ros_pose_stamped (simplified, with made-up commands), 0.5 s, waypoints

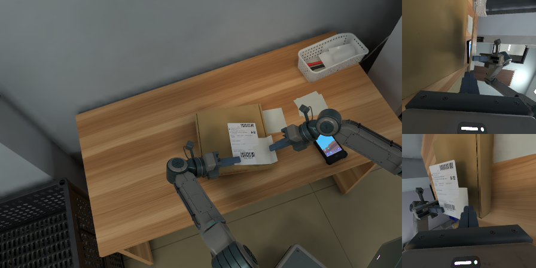R 514 -294 839, 49 56 -66, -43 -50 -75, 0. L 578 -169 857, -51 -81 -28, -19 -21 96, 0. Camera 312 163 1904, 36 -28 -89, -74 -67 -9
right_pose: {position: {x: 0.5137, y: -0.2943, z: 0.8394}, orientation: {x: -0.854, y: 0.319, z: -0.145, w: 0.385}}
right_gripper: {position: 0.0000}
left_pose: {position: {x: 0.5784, y: -0.1691, z: 0.8572}, orientation: {x: 0.763, y: -0.241, z: -0.152, w: 0.580}}
left_gripper: {position: 0.0000}

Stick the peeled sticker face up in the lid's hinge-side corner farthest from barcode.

right_pose: {position: {x: 0.5069, y: -0.3026, z: 0.8307}, orientation: {x: -0.791, y: 0.299, z: -0.190, w: 0.498}}
right_gripper: {position: 0.0003}
left_pose: {position: {x: 0.5856, y: -0.1612, z: 0.8590}, orientation: {x: 0.766, y: -0.237, z: -0.145, w: 0.580}}
